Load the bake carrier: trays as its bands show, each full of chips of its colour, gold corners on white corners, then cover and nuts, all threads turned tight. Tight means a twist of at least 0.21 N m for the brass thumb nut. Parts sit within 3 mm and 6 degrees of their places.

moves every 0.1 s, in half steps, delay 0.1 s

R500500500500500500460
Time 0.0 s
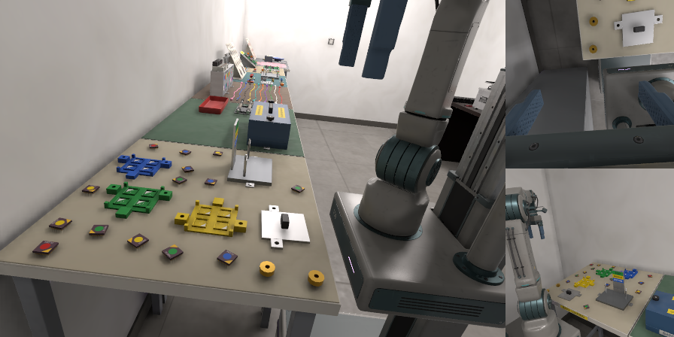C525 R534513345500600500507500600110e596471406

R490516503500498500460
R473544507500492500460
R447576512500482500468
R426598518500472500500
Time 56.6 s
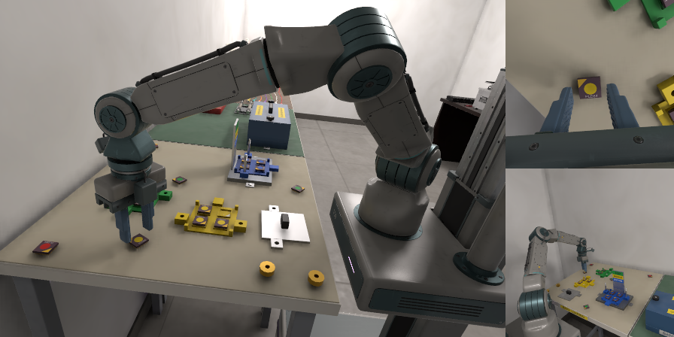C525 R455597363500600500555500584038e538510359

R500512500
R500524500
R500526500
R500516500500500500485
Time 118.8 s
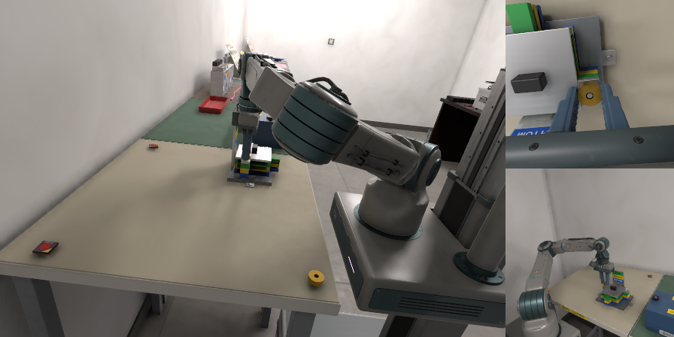C525 R503585438500600500485500401025e526533354

R500500500500520500500
hold
hold
hold
R502502499500470500500
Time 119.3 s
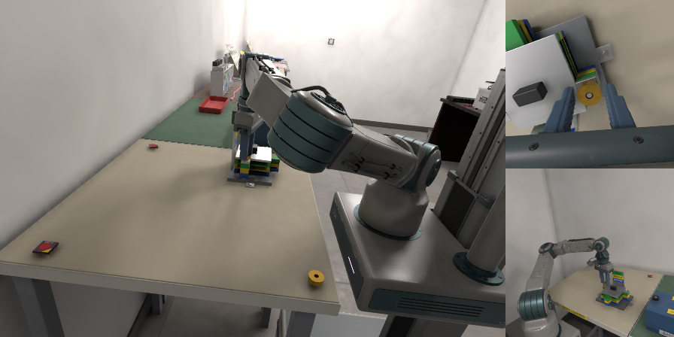C525 R503585438500600500471500404034e524537354

R502502499500438500500
R502502499500406500500e516460500
R500500500502390499500
R500500500502382499500e524450504
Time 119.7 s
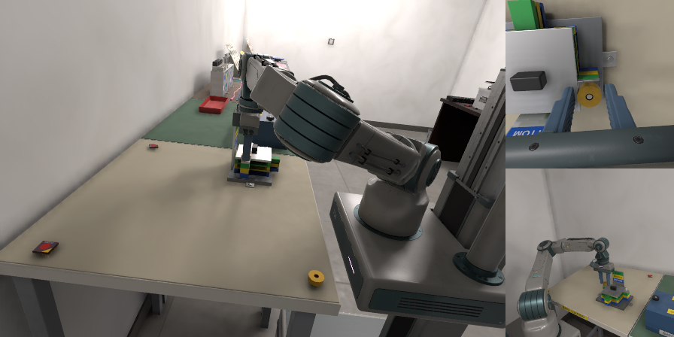C525 R503585438499600500517500401034e527529354

R500498500500382500500
R501498502500382500500e526446514
R500498500500380500500
R500500500502380499500e531444515
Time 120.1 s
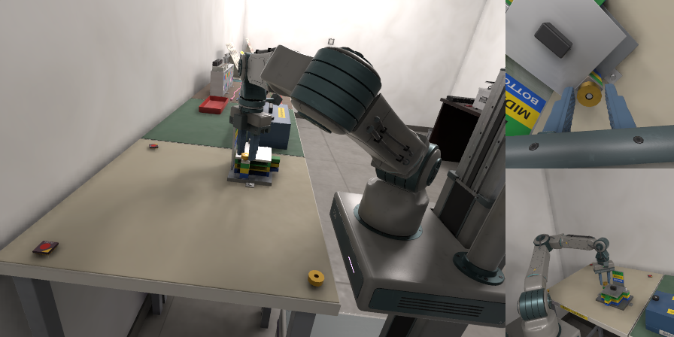C525 R503585438500600499583500445034e533518357

R500500500502380499500
R501500502502382499500e531444525
R500500500500382500500
R500500500500382500500e535444532
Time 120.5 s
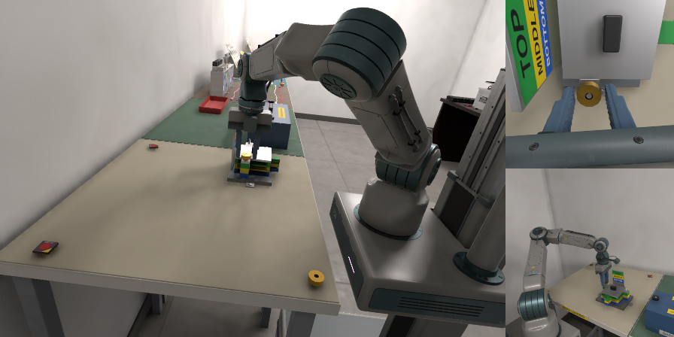C525 R503585438500600500597500524034e540506361

R500500500500380500500
R500500500500380500500e538446540
R500498500500380500500
R500498500500382500500e540448547
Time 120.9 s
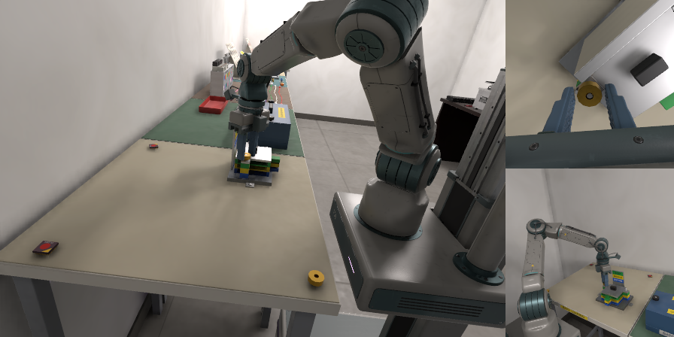C525 R503585438500600499548501587034e547495370

R500498500500382500500
R501500502500382500500e537456552
R501500502500380500500
R500500500500380500500e535466553
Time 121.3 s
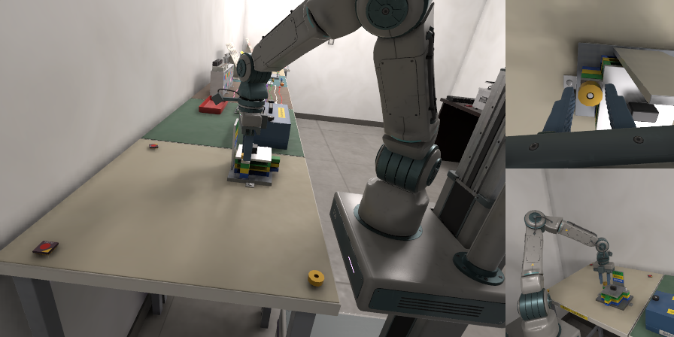C525 R503585438500600499479501598034e553487378

R498498501501382502500
R500500500501382502500e530474550
R500500500501382502500
R500500500500380500500
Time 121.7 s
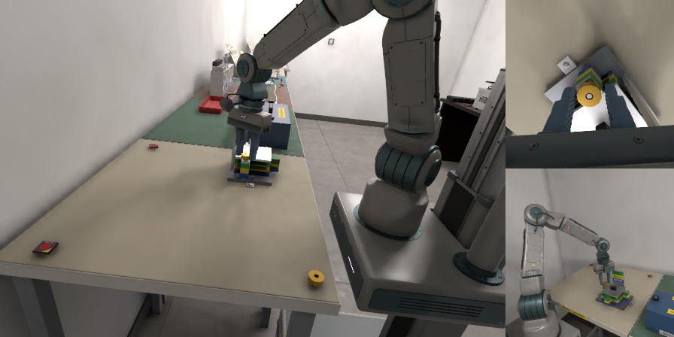C525 R503585439500600499409500542034e561480392

R500498500500384500500e518486537
R500498500500398500500
R499500498500416500486
R500500500500450500500
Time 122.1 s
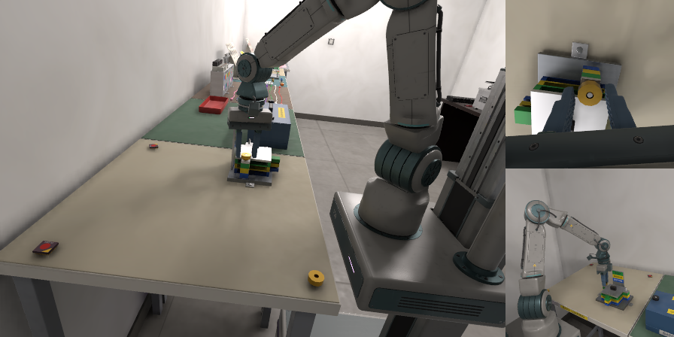C525 R503585438500600500405500468033e564477398

R498500501501480502500
hold
R498500501500506500500
R498500501500532500490
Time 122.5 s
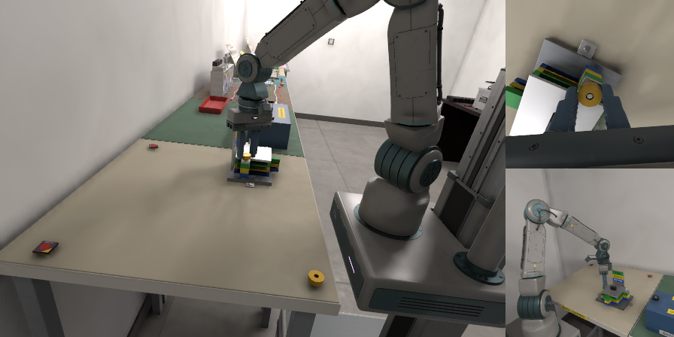C525 R503585438500600500411500454027e565477399

R500500500500562500500e490506480
R500500500500590500500
R501500502500608500500e482514463
R501502502500618500500
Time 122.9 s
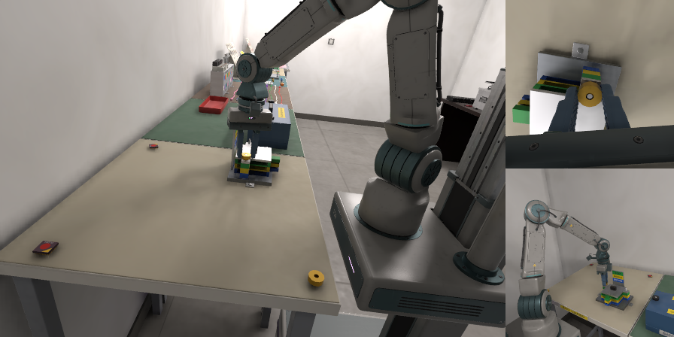C525 R503585438500600499400500498026e563478394

R501502502500620500500e472520451
R501502502499620498500
R501502502499620498500
R502502501499620498500e464536441
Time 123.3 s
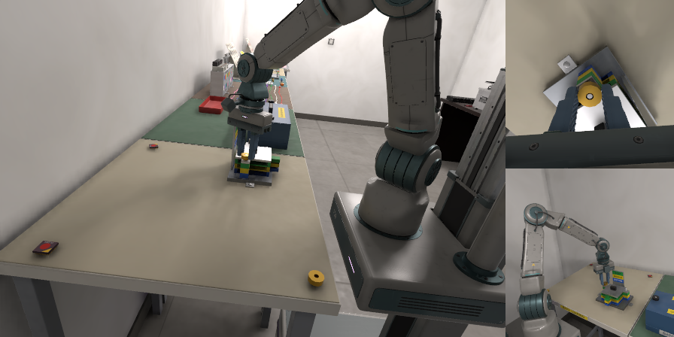C525 R503585438499600499430500572026e557483385

R502502501499620498500
R502502501499620498500e458548437
R502502501499620498500
R502502499499620498500e456554444
